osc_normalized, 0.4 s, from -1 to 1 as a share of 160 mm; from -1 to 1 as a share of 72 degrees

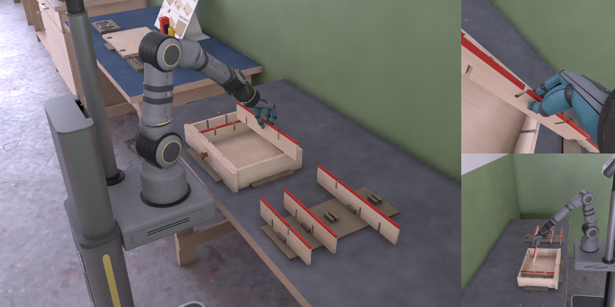R 462 96 1001, 5 -2 -100, 99 -10 5, 2, tips 13 30 104, 21 42 106, 6 46 105. Base. Camera -289 -1119 1778, 38 76 -53, 88 -47 -4

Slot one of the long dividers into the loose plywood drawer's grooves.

[-0.383, 0.372, -0.053, -0.004, -0.014, -0.033, 1.00, 0.000, 0.000, 0.000, 0.000, 0.000, 0.000, 0.000, 0.000, 0.000, 0.000, 0.000, 0.000]
